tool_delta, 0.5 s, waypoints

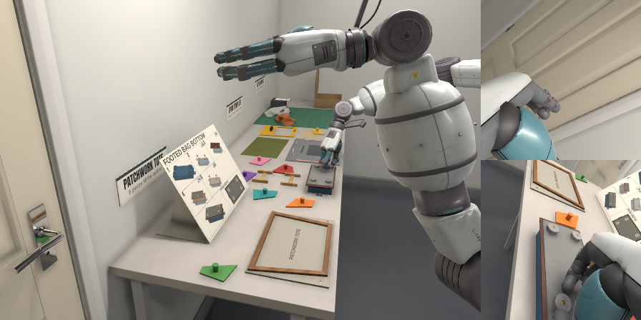R 384 585 1404, 0 100 1, -67 1 -74, 14, tips 24 34 133, 26 82 135, 8 54 93. L 19 47 672, -73 9 68, 66 -19 73, 119, tips 21 14 152, 30 -130 154, 6 -130 154. Base. Camera 636, 0 36 93, 100 1 0

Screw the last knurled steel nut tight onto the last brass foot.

R503502502500501380501t500500500i501499500m500500500 L500500500499500500500t500500500i500500500m500500500 B500500500
